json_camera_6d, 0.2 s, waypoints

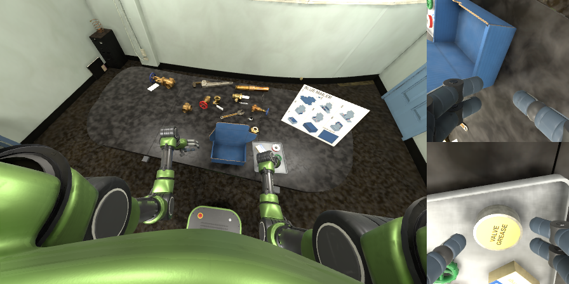R 354 154 961, 4 26 96, -99 -12 7, 63, tips 0 -41 146, 12 40 146, -12 40 146. L -118 37 925, 70 21 68, -68 49 55, 30, tips 0 24 146, 12 -23 147, -12 -24 147. Base. Camera 1695, 0 -50 -87
{"right": {"position": [0.354, 0.154, 0.961], "rotation": [-0.132, 0.957, -0.257, -0.991, -0.118, 0.069], "gripper": 0.063, "thumb": [0.000, -0.041, 0.146], "index": [0.012, 0.040, 0.146], "middle": [-0.012, 0.040, 0.146]}, "left": {"position": [-0.118, 0.037, 0.925], "rotation": [0.222, 0.845, -0.486, -0.677, 0.492, 0.547], "gripper": 0.030, "thumb": [0.000, 0.024, 0.146], "index": [0.012, -0.023, 0.147], "middle": [-0.012, -0.024, 0.147]}, "base": [0.000, 0.000, 0.000]}

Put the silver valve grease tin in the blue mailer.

{"right": {"position": [0.354, 0.157, 0.972], "rotation": [-0.132, 0.957, -0.257, -0.991, -0.118, 0.069], "gripper": 0.064, "thumb": [0.000, -0.041, 0.145], "index": [0.012, 0.040, 0.146], "middle": [-0.012, 0.040, 0.146]}, "left": {"position": [-0.118, 0.037, 0.925], "rotation": [0.222, 0.845, -0.486, -0.677, 0.492, 0.548], "gripper": 0.030, "thumb": [0.000, 0.024, 0.146], "index": [0.012, -0.023, 0.147], "middle": [-0.012, -0.024, 0.147]}, "base": [0.000, 0.000, 0.000]}
